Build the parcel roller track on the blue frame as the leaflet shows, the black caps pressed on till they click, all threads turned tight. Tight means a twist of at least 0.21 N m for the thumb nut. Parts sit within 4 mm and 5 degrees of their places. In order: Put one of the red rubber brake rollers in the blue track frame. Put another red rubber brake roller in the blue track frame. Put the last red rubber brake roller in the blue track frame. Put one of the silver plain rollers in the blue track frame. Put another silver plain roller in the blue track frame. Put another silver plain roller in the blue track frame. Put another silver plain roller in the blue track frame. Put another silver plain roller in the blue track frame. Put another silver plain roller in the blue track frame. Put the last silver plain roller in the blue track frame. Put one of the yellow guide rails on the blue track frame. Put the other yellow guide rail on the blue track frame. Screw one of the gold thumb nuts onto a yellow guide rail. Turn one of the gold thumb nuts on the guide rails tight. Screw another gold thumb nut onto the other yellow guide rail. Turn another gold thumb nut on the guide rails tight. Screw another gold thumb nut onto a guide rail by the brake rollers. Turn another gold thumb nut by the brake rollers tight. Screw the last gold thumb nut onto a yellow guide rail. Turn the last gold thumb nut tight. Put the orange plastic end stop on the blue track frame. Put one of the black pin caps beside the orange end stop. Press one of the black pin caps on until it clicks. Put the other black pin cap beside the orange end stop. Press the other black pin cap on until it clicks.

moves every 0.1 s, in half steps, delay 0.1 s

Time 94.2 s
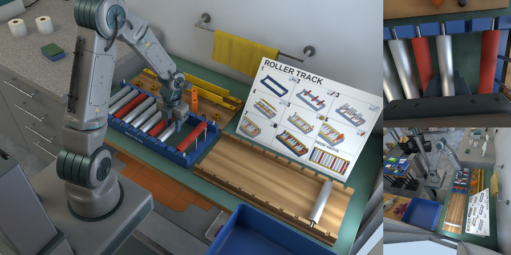C544 R486714469500600500583500444033e449584432

R505466496
R514462489500500500503
R539464475
R565472457
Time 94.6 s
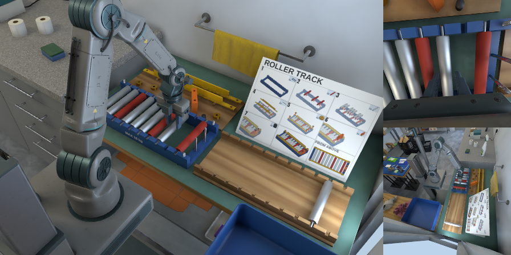C544 R488707468500600500583500445036e448581426

R582482446
R590488440499500498500
R595494439
R595496439
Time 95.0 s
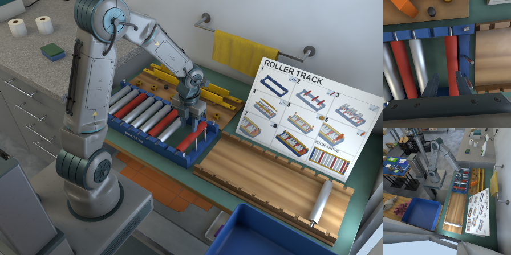C544 R505703457501600500583499445036e455582423

R593500438499500498500
R593500438
R593500438498498497500
R595500439
